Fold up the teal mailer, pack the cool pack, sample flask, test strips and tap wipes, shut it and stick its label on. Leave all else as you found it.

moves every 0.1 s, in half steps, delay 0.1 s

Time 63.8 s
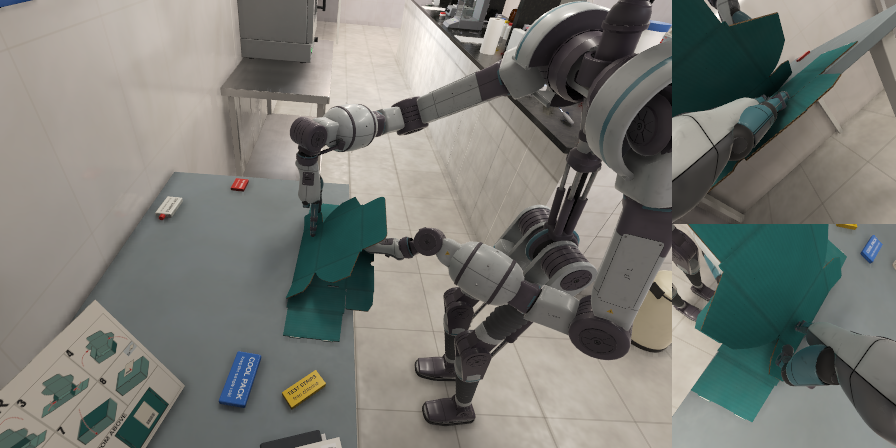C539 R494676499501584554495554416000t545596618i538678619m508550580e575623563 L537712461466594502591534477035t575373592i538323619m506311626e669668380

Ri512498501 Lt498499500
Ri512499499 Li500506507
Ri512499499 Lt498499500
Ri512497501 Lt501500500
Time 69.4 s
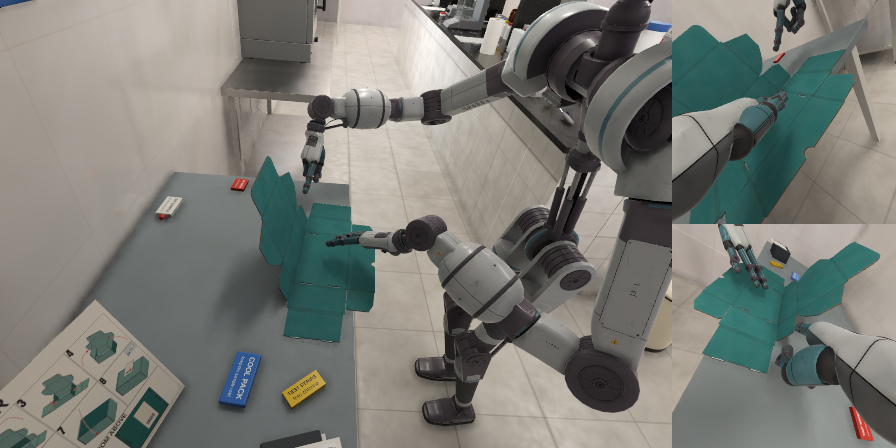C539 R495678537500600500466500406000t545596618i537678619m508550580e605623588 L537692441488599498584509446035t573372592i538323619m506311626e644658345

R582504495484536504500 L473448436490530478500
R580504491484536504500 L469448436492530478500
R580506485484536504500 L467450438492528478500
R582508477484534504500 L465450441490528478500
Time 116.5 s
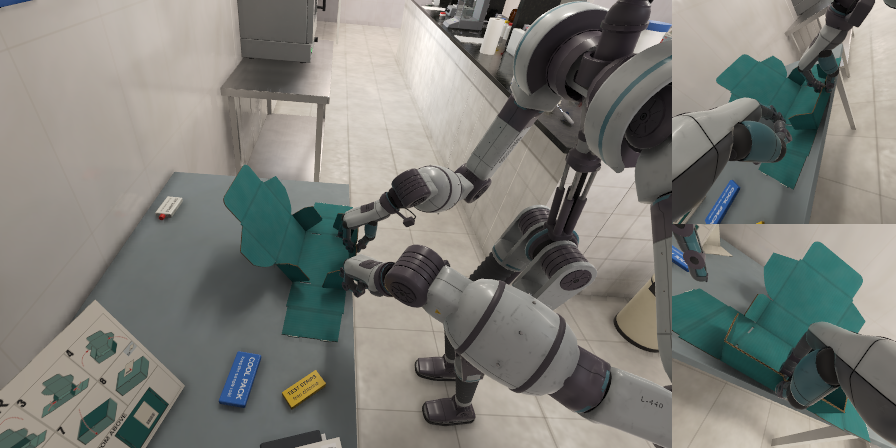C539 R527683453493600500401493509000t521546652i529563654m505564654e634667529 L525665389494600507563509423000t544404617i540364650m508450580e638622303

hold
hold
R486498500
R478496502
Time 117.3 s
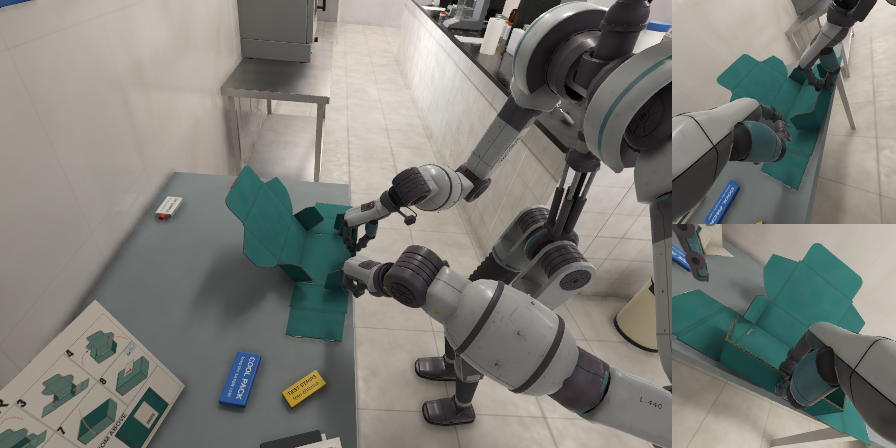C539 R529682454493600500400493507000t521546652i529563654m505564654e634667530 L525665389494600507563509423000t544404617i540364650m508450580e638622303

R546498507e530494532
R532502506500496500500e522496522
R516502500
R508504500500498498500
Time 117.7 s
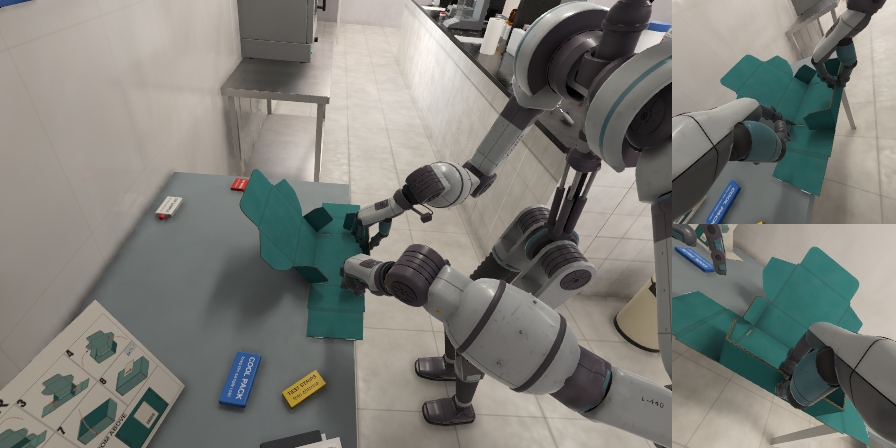C539 R538682455492600500400492502000t521546652i529563654m505564654e641666537 L525665389494600507563509423000t544404617i540364650m508450580e638622303

hold
hold
hold
hold
Rt502516494i500489495m501494497
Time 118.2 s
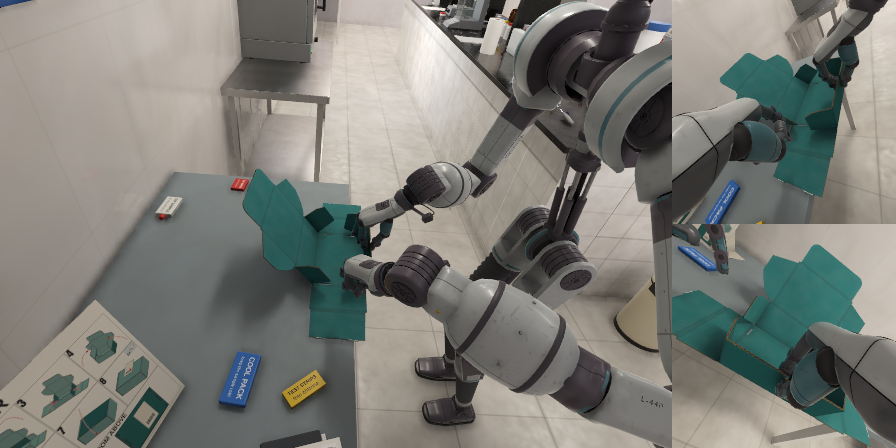C539 R538682455493600500400493502000t522546652i530564654m505564654e641666537 L525665389494600507563509423000t544404617i540364650m508450580e638622302

Rt500501500i500499500m500499500
Rt500499500i500501500m500501500
hold
Rt500500499i500501499m500501499
Rm500501500
Rt500496500i500505500m500505500
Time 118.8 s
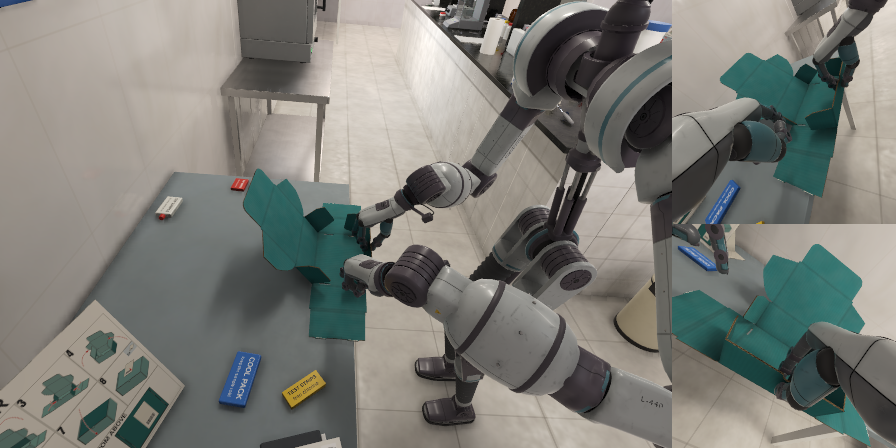C539 R538682455493600500400493502001t521544652i530566654m505565654e641666537 L525665389494600507563509423000t544404617i540364650m508450580e638622303

Rt500491501i500512500m500512500
Rt500487501i500514501m500514500
Rt500488501i500514501m500514500
Rt500491500i500510500m500510500
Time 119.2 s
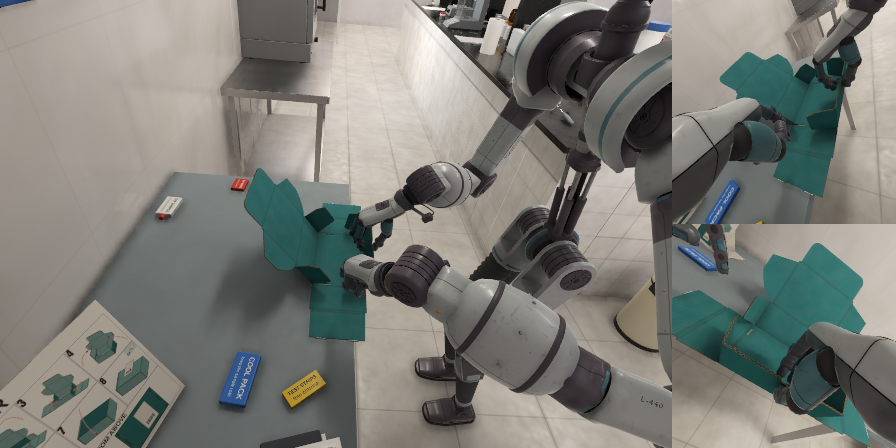C539 R538682455493600500400493502021t521535653i530576654m505576654e641666537 L525665389494600507563509423000t544404617i540364650m508450580e638622303

Ri500506500
Rt500499500
Rt500501500
Rt500502500
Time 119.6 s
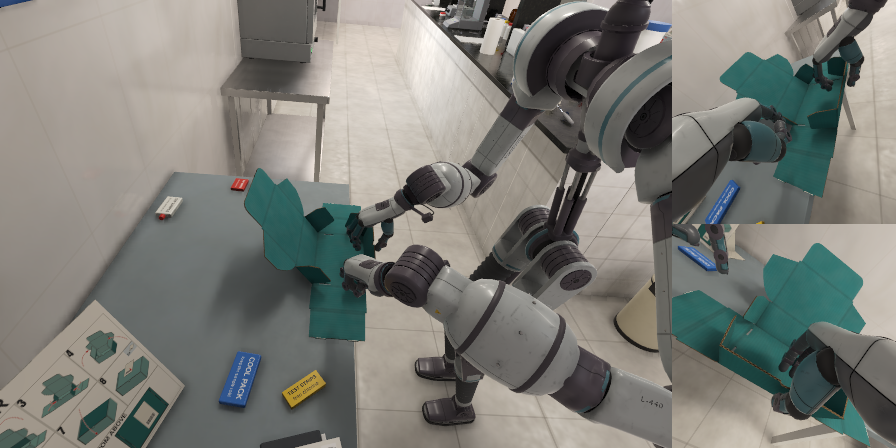C539 R538682455493600500400493502038t521528653i530587655m505586654e641666537 L525665389494600507563509423000t544404617i540364650m508450580e638622303

hold
R500482504
R496450514500502500500
R494424522500504500500
R494416526e464496499
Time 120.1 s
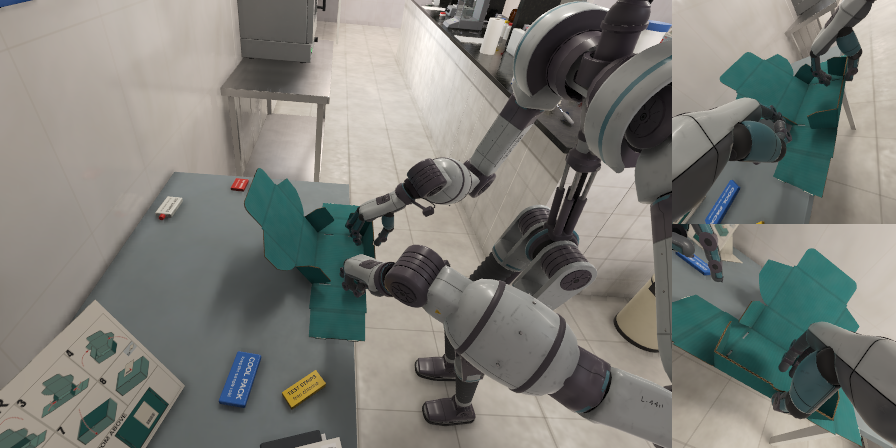C539 R538675457493600500400493502037t521529653i530587655m505586654e640666537 L525665389494600507563509423000t544404617i540364650m508450580e638622302

R496434520500502498500e466496501
R496466510
hold
R500500500
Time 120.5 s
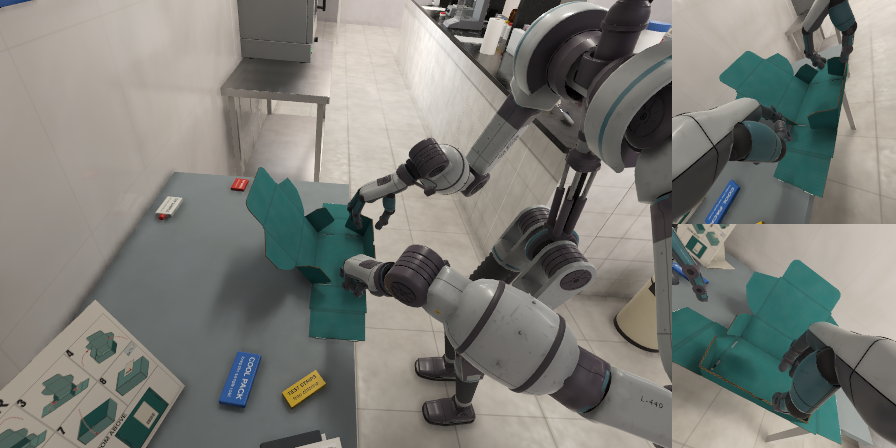C539 R537665460493600499400493504037t521529653i530587655m505586654e635665537 L525665389494600507563509423000t544404617i540364650m508450580e638622303

hold
Rt500499501i500502501
Rt499490502i498513502m501491496
Rt500475502i496525502m502474473
Rt500469500i493534498m502472455
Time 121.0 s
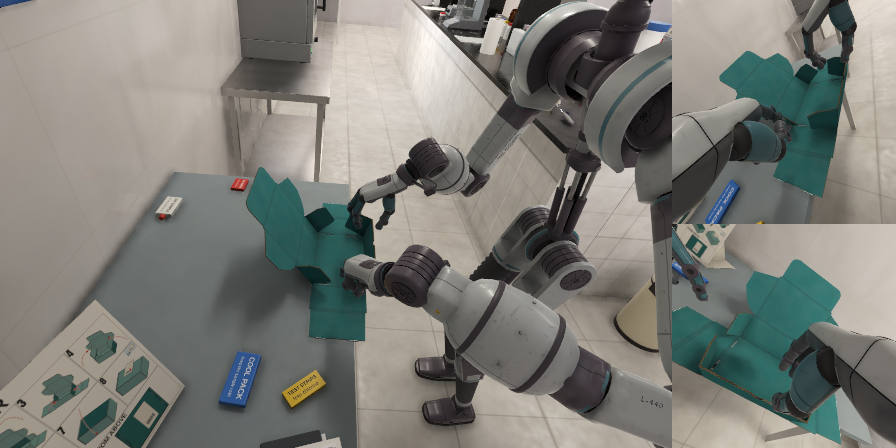C539 R537665460493600500400494504042t521526654i529591656m506584653e634665537 L525665389494600507563509423000t544404617i540364650m508450580e638622303

Rt501470497i494528496m501481451
Rt501481496i497516496m501494473
Rt500490498i498506498m501499487
Rm501500494
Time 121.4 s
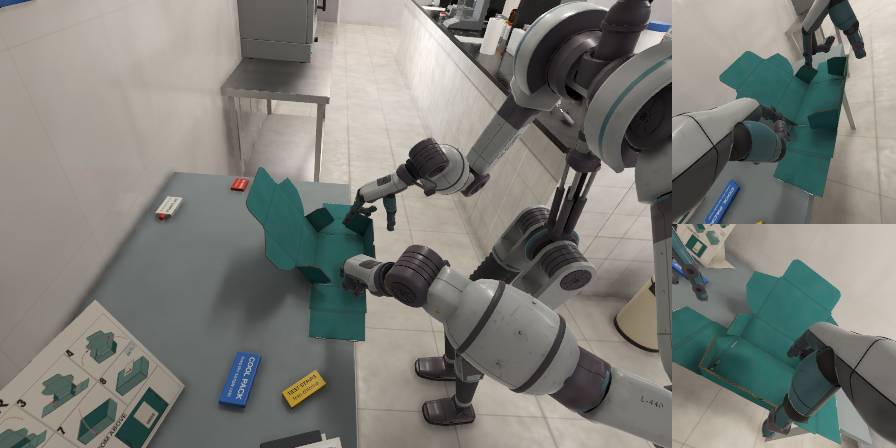C539 R537665460493600500400493504081t522490653i522628653m508554599e634665537 L525665389494600507563509423000t544404617i540364650m508450580e638622303

hold
Rm500500498
Ri500501500
hold
Lt500505506i498500500
Lt498526524i492502502m500499503
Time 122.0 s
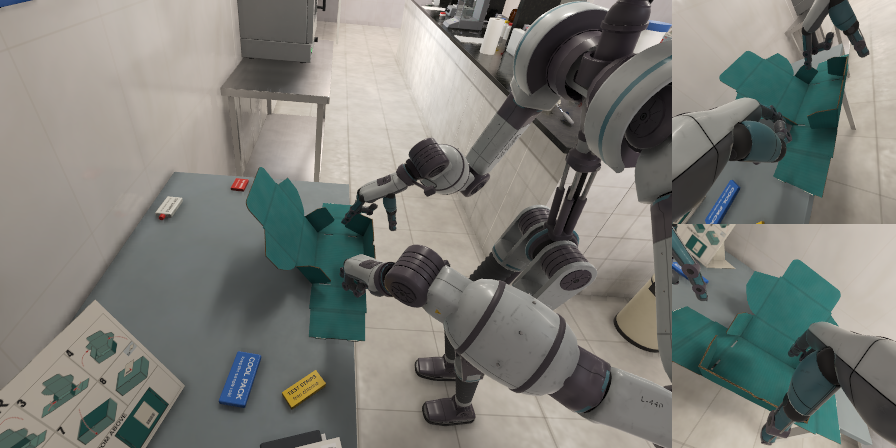C539 R537665460494600500400494504085t521486652i521629653m508555593e634665537 L525665389494600507563509423000t544404617i540364650m508450580e638622303

Lt490565538i490504503m501499507
Lt484584529i488506503m501497510
Lt484572511i491505501m500497509
Lt487545498i492503501m500497506
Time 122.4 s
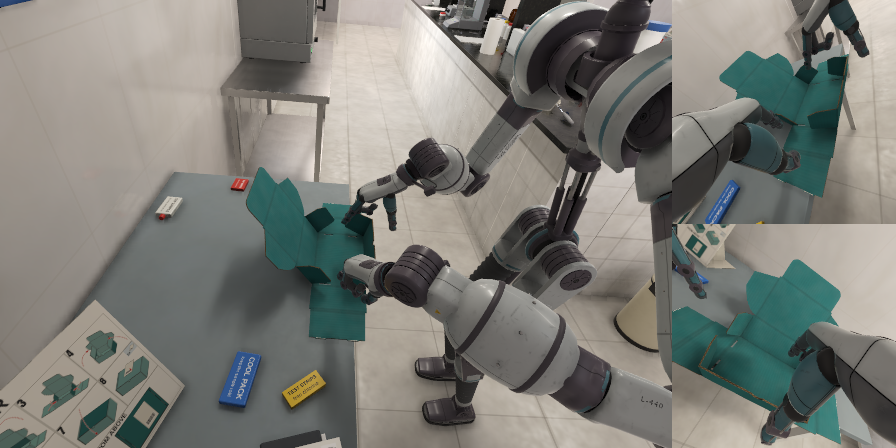C539 R537665460494600500400494504085t521486652i521630653m508555593e634665537 L525665389494600507563509423035t535464656i529367652m509449587e638622303

Lt492524496
Lt496513497
hold
hold
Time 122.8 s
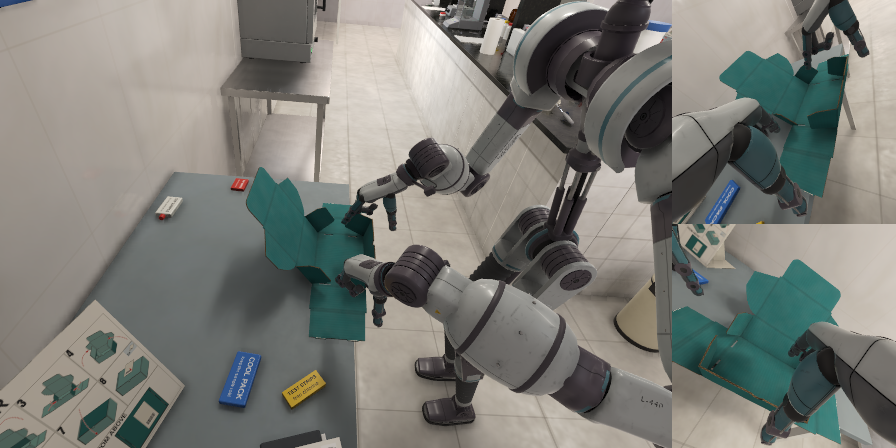C539 R537665460494600500400494504085t521486652i521630653m508555593e634665537 L525665389494600507563509423082t522511653i522371653m509446593e638622303

hold
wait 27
R492500500500494500500t500505501i500493502 L518516504510498510500
R484498502500488500500t500508501i500490502 L536534507522496520500
R482498504500484498500t500511501i500488501 L546544509528494526500
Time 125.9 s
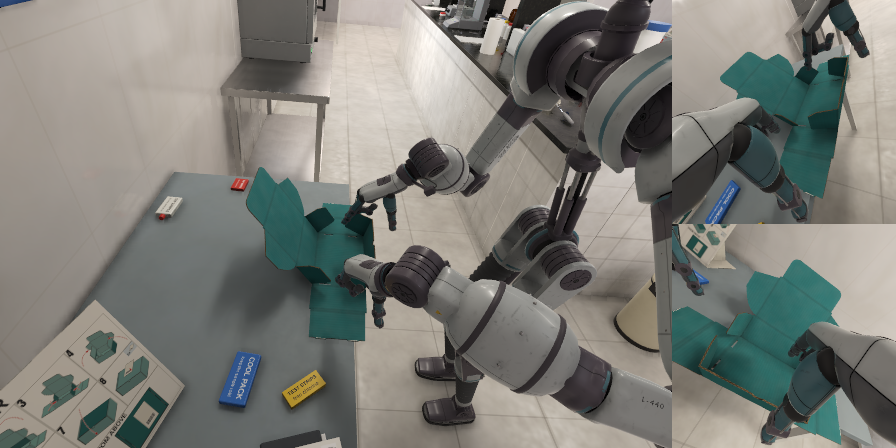C539 R537665460494600500400494502083t521488652i521628653m508555593e634665537 L526666389492599509563512424085t522514652i522372653m509446593e640622302

R482498502500482498500t500511500i500489500 L544540509528494528500
R480500502500482498500t500510500i500490500 L544542509526494528500
R480500502500484500500t500510500i500490500 L542544509526494526500e588504515
R482502502500484498500t500510500i500490500 L538542509526494526500e580514525
